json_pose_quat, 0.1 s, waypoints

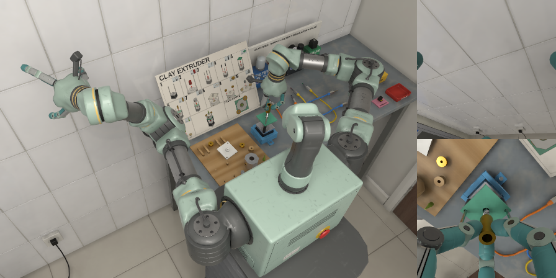R 460 -336 178, 3 0 -100, 21 -98 0, 11, tips 0 -14 146, 12 7 146, -11 7 146. L 572 355 542, 91 24 -35, 25 -97 -2, 142, tips 0 82 147, 71 -41 147, -71 -41 147. Base. Camera -253 419 1236, 52 -35 -78, -54 -84 1
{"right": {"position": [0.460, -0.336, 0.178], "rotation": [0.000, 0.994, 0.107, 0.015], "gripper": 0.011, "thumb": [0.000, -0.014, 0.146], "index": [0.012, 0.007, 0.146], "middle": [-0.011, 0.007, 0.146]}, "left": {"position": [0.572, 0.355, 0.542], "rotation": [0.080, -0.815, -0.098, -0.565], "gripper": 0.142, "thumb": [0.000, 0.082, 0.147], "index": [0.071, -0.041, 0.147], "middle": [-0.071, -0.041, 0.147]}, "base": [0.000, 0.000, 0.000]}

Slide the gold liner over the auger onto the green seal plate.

{"right": {"position": [0.460, -0.336, 0.175], "gripper": 0.000, "thumb": [0.001, -0.002, 0.140], "index": [-0.004, -0.002, 0.136], "middle": [0.003, 0.000, 0.138]}, "left": {"position": [0.572, 0.356, 0.542], "rotation": [0.080, -0.815, -0.098, -0.566]}}
